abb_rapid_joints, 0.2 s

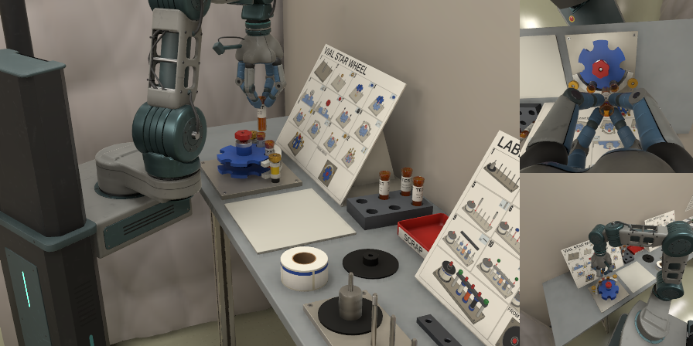R joints 92 -106 7 96 2 77 -3, 401 -91 189, 0 -1 -100, 97 24 0, 18, tips 0 -18 157, 18 0 157, 0 19 157, -18 0 157. Torso joints 575. Base. Camera -757 -1177 687, 66 63 -40, 68 -73 -4
MoveAbsJ [92.3,-105.5,7.3,96.2,2.5,76.7,-3.1], vmax, fine, tool0;
g_MoveTo 17.8;
Set_thumb [0.0,-17.9,156.6];
Set_index [18.3,0.0,157.2];
Set_middle [0.0,18.9,157.3];
Set_ring [-18.5,0.0,157.2];
Set_torso [575.2];
Set_base [0.0,0.0,0.0];

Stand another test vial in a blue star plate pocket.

MoveAbsJ [91.4,-112.6,7.8,98.9,0.2,73.4,7.1], vmax, fine, tool0;
g_MoveTo 2.9;
Set_thumb [0.0,-9.5,152.9];
Set_index [4.2,0.0,149.9];
Set_middle [0.0,4.2,149.9];
Set_ring [-3.8,0.0,149.9];
